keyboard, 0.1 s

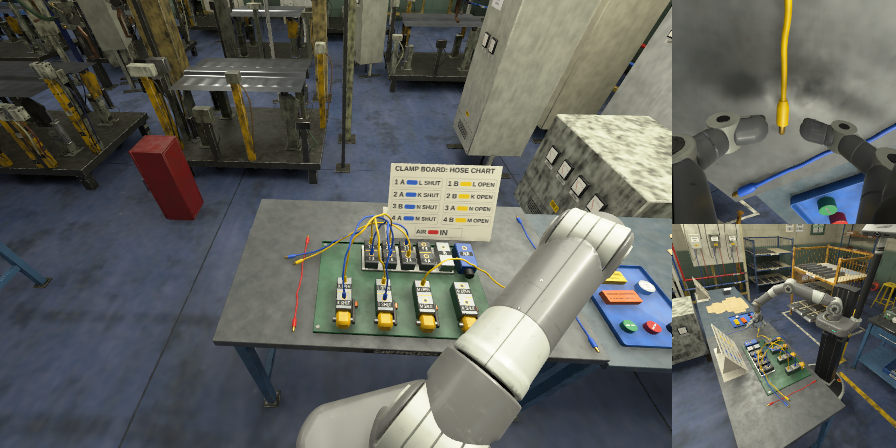R 689 867 502, 6 100 0, 56 -3 83, 27, tips 0 -26 158, 30 125 157, 0 24 160, -30 124 158. Base. Head -13 45. Camera 904, 0 71 70, 100 0 0

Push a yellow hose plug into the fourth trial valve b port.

-
